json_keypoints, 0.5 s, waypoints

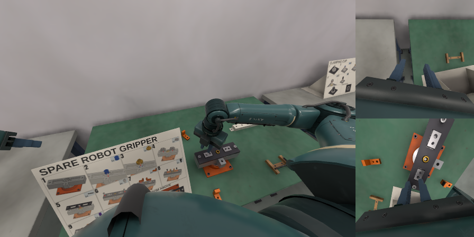R 346 -224 990, 4 -4 -100, -84 -55 -1, 21. L 467 376 1104, 47 -15 -87, -30 -95 1, 48. Base. Head -17 43. Camera 108 -24 1426, 70 -22 -68, -29 -96 0
{"right": {"points": [341.4, -219.3, 1110.0, 362.6, -213.0, 990.3, 328.6, -235.4, 990.0]}, "left": {"points": [410.5, 394.1, 1208.4, 456.7, 343.5, 1104.3, 476.8, 408.0, 1103.7]}, "base": [0.0, 0.0, 0.000], "head": [-0.299, 0.749]}

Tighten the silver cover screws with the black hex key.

{"right": {"points": [343.1, -284.5, 1128.0, 374.5, -275.0, 1010.8, 358.1, -312.2, 1010.4]}}
